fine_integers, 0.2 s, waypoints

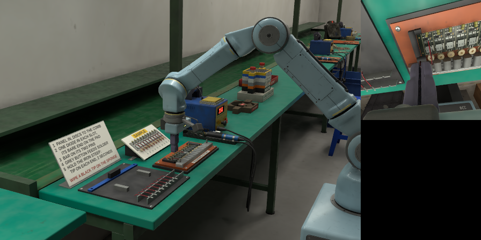R 620 81 59, 0 0 -100, 0 -100 0, 1. Base. Camera -7 1282 546, 43 -86 -28, -89 -45 1
62017,8082,5900,-31385,-56,1,112,0,0,0

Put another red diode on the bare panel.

62585,5346,5116,-31405,-65,-8,0,3,-17,1
